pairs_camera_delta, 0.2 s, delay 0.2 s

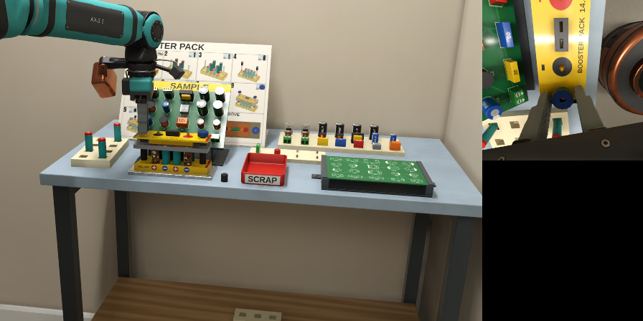R -231 -81 1336, -3 95 31, 9 31 -95, 32. Camera 1312, 3 -95 -32

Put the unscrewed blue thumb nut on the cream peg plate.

position x=-1 y=+0 z=+0 rotation rx=-1.5 ry=+55.6 rz=+18.2
